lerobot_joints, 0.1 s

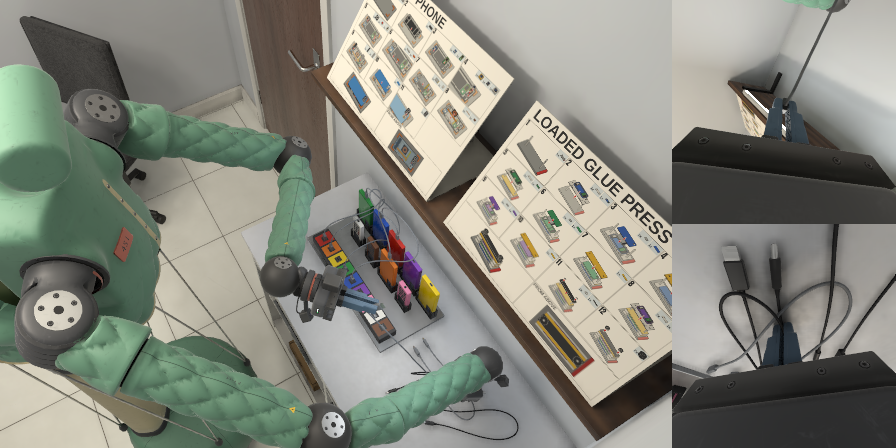R joints 65 24 -93 49 86 -76 26, 907 -250 14, -22 0 -98, -1 -100 0, 3. L joints 53 17 -75 125 -17 -80 -100, 670 -187 491, 92 -37 -12, 33 91 -24, 7. Torso joints 916. Base. Camera 577 -699 1625, 3 54 -84, 100 -9 -3
{"right_j1.pos": 64.6, "right_j2.pos": 23.7, "right_j3.pos": -93.2, "right_j4.pos": 48.8, "right_j5.pos": 86.4, "right_j6.pos": -75.7, "right_j7.pos": 26.4, "right_grip.pos": 2, "left_j1.pos": 53.0, "left_j2.pos": 16.6, "left_j3.pos": -74.7, "left_j4.pos": 124.8, "left_j5.pos": -17.4, "left_j6.pos": -79.8, "left_j7.pos": -99.6, "left_grip.pos": 6, "t1.pos": 915.6, "forward.pos": 0.0, "left.pos": 0.0, "turn_left.pos": 0.0}

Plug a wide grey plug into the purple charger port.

{"right_j1.pos": 64.4, "right_j2.pos": 23.6, "right_j3.pos": -93.2, "right_j4.pos": 48.7, "right_j5.pos": 86.4, "right_j6.pos": -75.5, "right_j7.pos": 26.3, "right_grip.pos": 0, "left_j1.pos": 60.1, "left_j2.pos": 13.5, "left_j3.pos": -71.2, "left_j4.pos": 125.7, "left_j5.pos": -1.8, "left_j6.pos": -90.9, "left_j7.pos": -109.3, "left_grip.pos": 0, "t1.pos": 915.1, "forward.pos": 0.1, "left.pos": -0.1, "turn_left.pos": 0.0}
